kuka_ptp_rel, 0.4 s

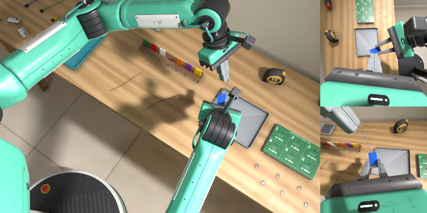R joints 60 -9 -48 66 -135 68 -8, 712 229 152, 35 61 -71, 87 -49 0, 24. L joints 76 44 -55 82 -94 90 -25, 717 275 250, 22 -37 -90, -85 -52 0, 0. Torso joints 602. Camera 457 -87 975, 7 39 -92, 98 -20 0

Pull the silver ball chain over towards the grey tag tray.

R: PTP_REL {A1 0.19, A2 -0.08, A3 0.04, A4 -0.08, A5 0.06, A6 0.10, A7 0.04}
R: GRIP(0.2)
L: GRIP(0.8)
